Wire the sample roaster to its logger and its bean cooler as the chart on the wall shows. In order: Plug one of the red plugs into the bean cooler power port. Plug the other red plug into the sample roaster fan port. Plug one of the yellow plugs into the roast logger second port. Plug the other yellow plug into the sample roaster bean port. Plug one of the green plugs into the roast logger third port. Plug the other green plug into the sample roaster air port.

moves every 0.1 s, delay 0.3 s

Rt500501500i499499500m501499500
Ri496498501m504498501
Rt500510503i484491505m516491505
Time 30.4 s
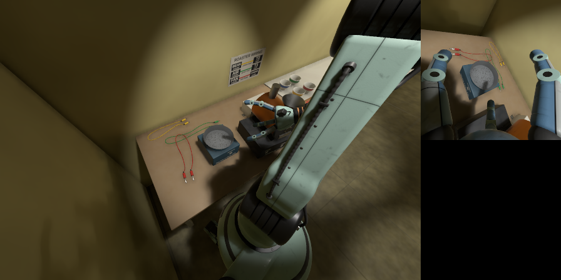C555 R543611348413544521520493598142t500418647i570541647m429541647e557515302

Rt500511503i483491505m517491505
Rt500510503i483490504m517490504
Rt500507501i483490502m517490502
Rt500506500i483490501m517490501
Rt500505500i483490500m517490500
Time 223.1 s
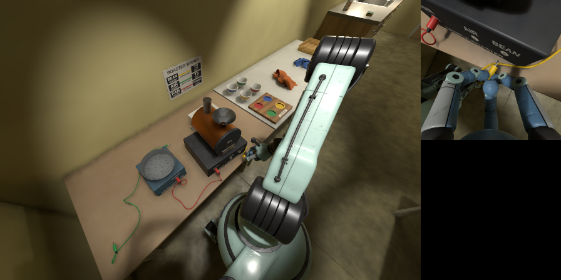C555 R553681346443581515570538561011t500488640i500508642m518490595e574545334

R503514505500498493500
R500501502502499496500
R498487498504500498500
R497483497505500499500
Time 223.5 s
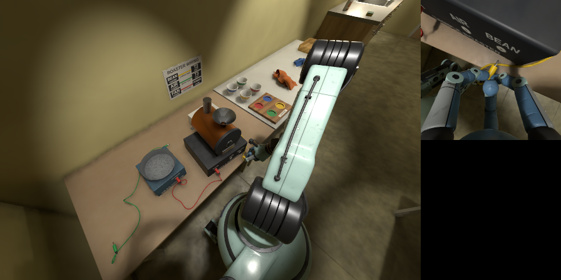C555 R555688348450585513571533562011t500488640i500508642m518490595e572549337

R497485498504500499500
R498492499502500500500
hold
R500500500
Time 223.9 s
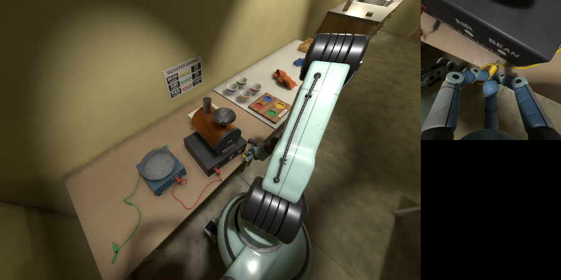C555 R554682348452586518572527564011t500488640i500508642m518490595e570542334

hold
hold
R497501503
R495501506500501499500
R496501504
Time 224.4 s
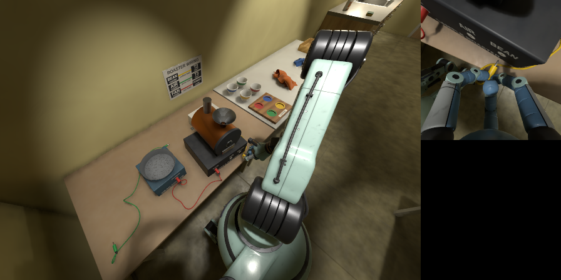C555 R553681347451585518572527564011t500488640i500508642m518490595e570542333

hold
R500500500
hold
hold
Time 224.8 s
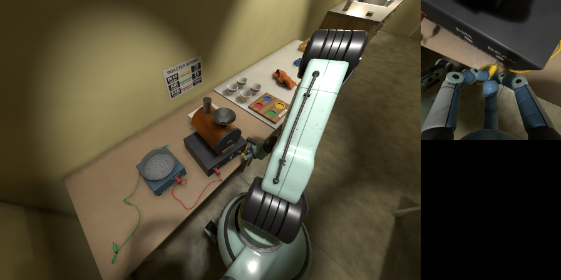C555 R552682349452586519573527564011t500488640i500508642m518490595e568542334

hold
R499500501
R499500502
R498500502
R498500502
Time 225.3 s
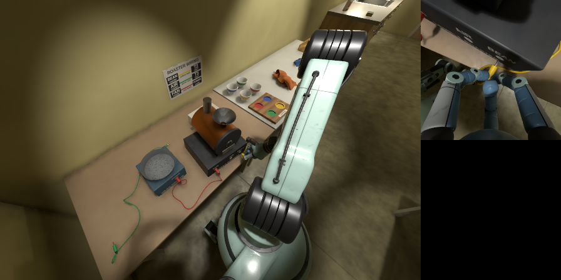C555 R552681349452586519572527564011t500488640i500508642m518490595e568542334

R498500503
hold
hold
hold
